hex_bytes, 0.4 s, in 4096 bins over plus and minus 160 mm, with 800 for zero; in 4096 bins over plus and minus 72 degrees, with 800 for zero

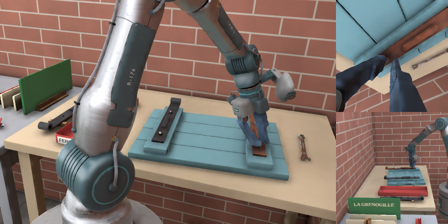R 298 447 827, 35 93 -8, 84 -28 47, 16. Base. Camera 518, 2 41 91, 100 -4 0

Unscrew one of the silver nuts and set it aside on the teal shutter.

7E37D38587D282EB2DD27800800800
